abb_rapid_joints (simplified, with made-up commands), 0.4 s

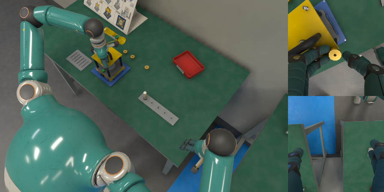R joints 115 127 -55 119 122 -108 -62, 322 -427 203, 1 1 -100, 0 100 1, 126, tips 0 -75 146, 12 74 147, -12 74 147. L joints 140 77 -80 120 -63 94 -50, 417 164 152, 0 0 -100, -56 -83 0, 24, tips 0 21 146, 12 -20 147, -12 -20 147. Torso joints 322. Base. Camera 97 -376 968, 33 31 -89, 65 -76 -2
T_ROB_R: MoveAbsJ [115.0,126.9,-54.7,119.3,122.2,-108.0,-61.5], v10, fine, tool0;
T_ROB_R: g_MoveTo 126.1;
T_ROB_R: Set_thumb [0.0,-74.9,145.6];
T_ROB_R: Set_index [11.5,73.7,146.7];
T_ROB_R: Set_middle [-11.5,73.7,146.7];
T_ROB_L: MoveAbsJ [139.7,77.1,-79.8,120.2,-63.0,93.6,-49.6], v10, fine, tool0;
T_ROB_L: g_MoveTo 24.4;
T_ROB_L: Set_thumb [0.0,21.4,145.8];
T_ROB_L: Set_index [11.5,-20.0,146.9];
T_ROB_L: Set_middle [-11.5,-20.2,146.8];
Set_torso [322.3];
Set_base [0.0,0.0,0.0];

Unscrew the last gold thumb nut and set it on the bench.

T_ROB_R: Set_index [11.5,73.6,146.8];
T_ROB_L: MoveAbsJ [139.7,77.1,-79.8,120.2,-63.0,93.6,-49.4], v10, fine, tool0;
T_ROB_L: g_MoveTo 1.4;
T_ROB_L: Set_thumb [0.0,16.9,144.6];
T_ROB_L: Set_index [11.5,-16.7,145.8];
T_ROB_L: Set_middle [-11.5,-16.9,145.7];
